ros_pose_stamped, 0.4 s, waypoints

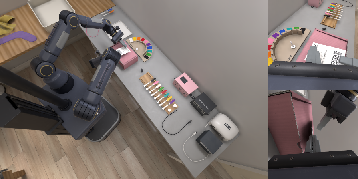R 553 63 110, 96 -20 -21, 20 -4 98, 0. L 644 56 121, 12 -81 -57, -99 -14 0, 0. Base. Camera 129 -495 1063, 26 22 -94, 66 -75 0
right_pose: {position: {x: 0.5530, y: 0.0628, z: 0.1098}, orientation: {x: 0.602, y: 0.491, z: 0.399, w: 0.487}}
right_gripper: {position: 0.0001}
left_pose: {position: {x: 0.6443, y: 0.0558, z: 0.1212}, orientation: {x: 0.670, y: -0.580, z: 0.349, w: 0.305}}
left_gripper: {position: 0.0000}
base: {forward: 0.0000, left: 0.0000, turn_left: 0.000}

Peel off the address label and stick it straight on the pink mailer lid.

right_pose: {position: {x: 0.5531, y: 0.0624, z: 0.1063}, orientation: {x: 0.602, y: 0.492, z: 0.399, w: 0.487}}
right_gripper: {position: 0.0004}
left_pose: {position: {x: 0.6425, y: 0.0477, z: 0.1180}, orientation: {x: 0.671, y: -0.579, z: 0.349, w: 0.304}}
left_gripper: {position: 0.0037}
base: {forward: 0.0000, left: -0.0001, turn_left: 0.000}
